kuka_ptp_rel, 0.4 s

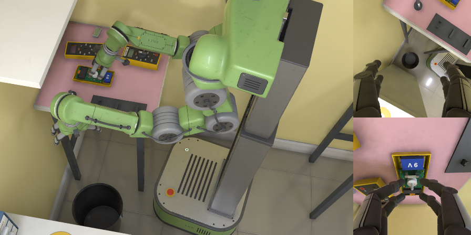R joints -23 -14 53 70 143 102 70, 547 -24 55, 41 8 -91, -18 98 0, 30, tips 18 -22 147, 18 24 147, -18 23 147, -18 -24 147. L joints 24 -25 81 63 131 154 139, 460 299 142, 15 -21 -97, -76 -65 3, 126, tips 18 74 147, 18 -74 147, -18 -74 147, -18 74 147. Torso joints 701. Base. Camera -10 858 1366, 12 -51 -85, -94 -33 7

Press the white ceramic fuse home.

R: PTP_REL {A1 -0.02, A2 -0.03, A3 0.03, A4 0.05, A5 -0.03, A6 0.05, A7 -0.01}
R: GRIP(0.0)
R: SET_thumb({thumb_x 0.0, thumb_y 12.0, thumb_z -4.1})
R: SET_index({index_x 0.0, index_y -15.5, index_z -5.8})
R: SET_middle({middle_x 0.0, middle_y -14.5, middle_z -5.6})
R: SET_ring({ring_x 0.0, ring_y 15.7, ring_z -5.8})
L: PTP_REL {A1 0.00, A2 -0.09, A3 0.06, A4 0.06, A5 -0.02, A6 0.02, A7 -0.01}
